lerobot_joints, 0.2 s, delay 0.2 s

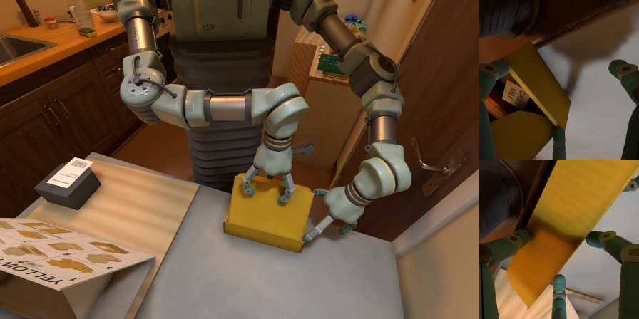R joints 67 1 -79 79 101 -119 139, 500 62 171, 7 -3 -100, 90 -42 8, 76, tips 0 -48 146, 39 23 147, -39 23 147. L joints 64 28 -80 55 -116 88 62, 570 207 72, -12 -27 -96, 40 87 -29, 131, tips 0 73 147, 64 -37 146, -64 -36 147. Torso joints 485. Base. Camera 838 -88 649, -68 14 -72, 18 98 3
{"right_j1.pos": 67.2, "right_j2.pos": 0.8, "right_j3.pos": -78.8, "right_j4.pos": 79.0, "right_j5.pos": 100.9, "right_j6.pos": -118.5, "right_j7.pos": 139.2, "right_grip.pos": 54, "right_thumb_x.pos": 0.0, "right_thumb_y.pos": -48.2, "right_thumb_z.pos": 146.5, "right_index_x.pos": 38.6, "right_index_y.pos": 23.2, "right_index_z.pos": 146.9, "right_middle_x.pos": -38.8, "right_middle_y.pos": 22.7, "right_middle_z.pos": 146.6, "left_j1.pos": 63.6, "left_j2.pos": 28.2, "left_j3.pos": -80.4, "left_j4.pos": 54.7, "left_j5.pos": -115.6, "left_j6.pos": 87.6, "left_j7.pos": 61.7, "left_grip.pos": 92, "left_thumb_x.pos": 0.0, "left_thumb_y.pos": 73.5, "left_thumb_z.pos": 146.8, "left_index_x.pos": 63.6, "left_index_y.pos": -36.7, "left_index_z.pos": 146.3, "left_middle_x.pos": -63.9, "left_middle_y.pos": -36.4, "left_middle_z.pos": 146.6, "t1.pos": 485.2, "forward.pos": 0.0, "left.pos": 0.0, "turn_left.pos": 0.0}

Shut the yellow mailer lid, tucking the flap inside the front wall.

{"right_j1.pos": 62.4, "right_j2.pos": -1.4, "right_j3.pos": -86.4, "right_j4.pos": 84.0, "right_j5.pos": 85.4, "right_j6.pos": -119.4, "right_j7.pos": 148.5, "right_grip.pos": 42, "right_thumb_x.pos": 0.0, "right_thumb_y.pos": -41.4, "right_thumb_z.pos": 145.5, "right_index_x.pos": 30.9, "right_index_y.pos": 17.5, "right_index_z.pos": 145.2, "right_middle_x.pos": -30.9, "right_middle_y.pos": 17.2, "right_middle_z.pos": 145.6, "left_j1.pos": 63.4, "left_j2.pos": 27.9, "left_j3.pos": -80.9, "left_j4.pos": 54.6, "left_j5.pos": -116.1, "left_j6.pos": 87.4, "left_j7.pos": 62.0, "left_grip.pos": 82, "left_thumb_x.pos": 0.0, "left_thumb_y.pos": 73.3, "left_thumb_z.pos": 146.8, "left_index_x.pos": 56.7, "left_index_y.pos": -34.7, "left_index_z.pos": 148.2, "left_middle_x.pos": -53.4, "left_middle_y.pos": -34.4, "left_middle_z.pos": 148.6, "t1.pos": 484.6, "forward.pos": -0.1, "left.pos": 0.0, "turn_left.pos": 0.0}
